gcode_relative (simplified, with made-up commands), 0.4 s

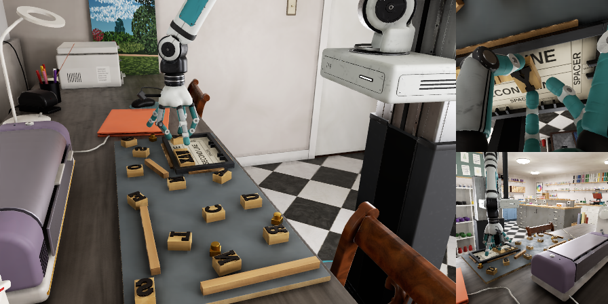R 567 -204 73, 0 2 -100, -88 -48 -1, 41, tips 0 -27 147, 108 -35 133, 16 22 146, -18 25 146, -105 -34 136. Base. Camera 622 858 436, -18 -91 -37, -98 19 1

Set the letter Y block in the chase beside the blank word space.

G91 G1 X-3.8 Y2.2 Z-1.1 A-0.1 B-0.1 C-6.8 S37.2
